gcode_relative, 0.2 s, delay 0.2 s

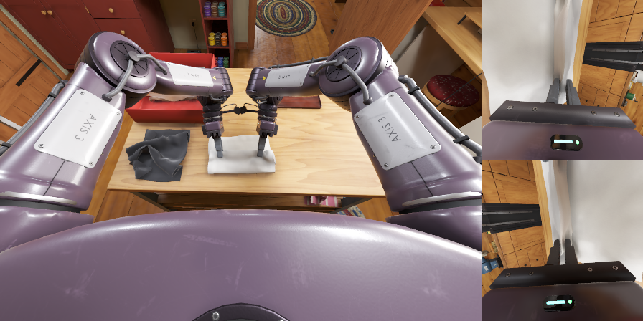R 424 -70 43, -70 15 -70, 71 0 -70, 9. L 421 77 43, -70 -15 -70, -71 0 71, 13. Base. Head 0 63. Camera 100 0 603, 46 0 -89, 0 -100 0

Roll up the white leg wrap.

T1 G91 G1 X-9.8 Y0.1 Z0.4 A-0.2 B1.3 C0.0 S6.9
T2 G91 G1 X-10.3 Y0.1 Z1.3 A0.1 B1.4 C0.0 S10.2
